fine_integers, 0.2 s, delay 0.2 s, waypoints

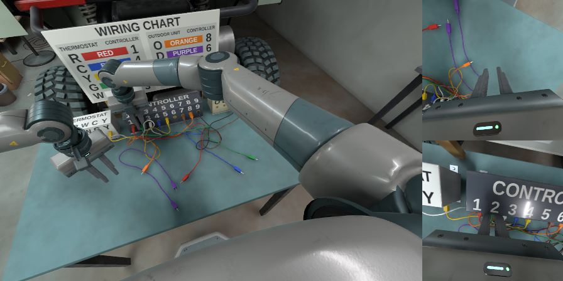R 685 107 47, 4 -1 -100, 0 -100 1, 11. L 457 216 98, 0 0 -100, -50 87 0, 25. Base. Camera 120 -21 634, 55 -18 -82, -32 -95 0
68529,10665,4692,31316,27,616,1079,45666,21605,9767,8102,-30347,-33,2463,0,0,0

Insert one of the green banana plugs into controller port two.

68684,10729,4791,31357,25,767,0,45863,21534,9755,8104,-30331,-36,2463,111,13,-4
